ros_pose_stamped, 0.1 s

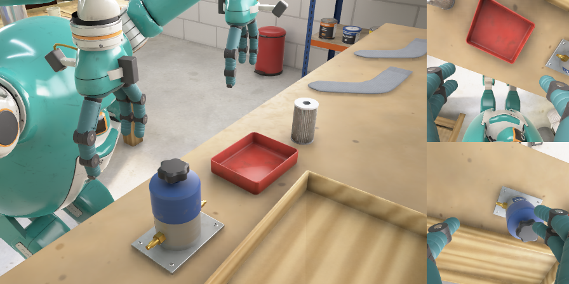R 363 -265 1063, -1 -1 -100, -3 100 -1, 91, tips 0 -57 146, 12 52 147, -12 52 147. L 457 48 1073, 0 0 -100, 0 -100 0, 103, tips 0 61 146, 12 -59 147, -12 -59 147. Base. Camera 653 -664 1365, -28 80 -54, 94 33 -1
right_pose: {position: {x: 0.3626, y: -0.2646, z: 1.0632}, orientation: {x: 0.013, y: -1.000, z: 0.005, w: 0.005}}
right_gripper: {position: 0.0915}
right_thumb: {thumb_x: 0.0000, thumb_y: -0.0570, thumb_z: 0.1459}
right_index: {index_x: 0.0115, index_y: 0.0516, index_z: 0.1469}
right_middle: {middle_x: -0.0115, middle_y: 0.0516, middle_z: 0.1469}
left_pose: {position: {x: 0.4567, y: 0.0477, z: 1.0726}, orientation: {x: 1.000, y: 0.000, z: 0.001, w: 0.002}}
left_gripper: {position: 0.1031}
left_thumb: {thumb_x: 0.0000, thumb_y: 0.0612, thumb_z: 0.1460}
left_index: {index_x: 0.0115, index_y: -0.0590, index_z: 0.1469}
left_middle: {middle_x: -0.0115, middle_y: -0.0590, middle_z: 0.1469}
base: {forward: 0.0000, left: 0.0000, turn_left: 0.000}

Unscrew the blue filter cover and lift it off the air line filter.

right_pose: {position: {x: 0.4003, y: -0.2324, z: 1.0528}, orientation: {x: 0.021, y: -1.000, z: 0.000, w: 0.002}}
right_gripper: {position: 0.0774}
right_thumb: {thumb_x: 0.0000, thumb_y: -0.0500, thumb_z: 0.1459}
right_index: {index_x: 0.0115, index_y: 0.0439, index_z: 0.1468}
right_middle: {middle_x: -0.0115, middle_y: 0.0439, middle_z: 0.1468}
left_pose: {position: {x: 0.4601, y: 0.0582, z: 1.0726}, orientation: {x: 1.000, y: 0.000, z: 0.000, w: 0.000}}
left_gripper: {position: 0.0980}
left_thumb: {thumb_x: 0.0000, thumb_y: 0.0565, thumb_z: 0.1465}
left_index: {index_x: 0.0115, index_y: -0.0552, index_z: 0.1474}
left_middle: {middle_x: -0.0115, middle_y: -0.0551, middle_z: 0.1474}
base: {forward: 0.0000, left: 0.0002, turn_left: 0.000}
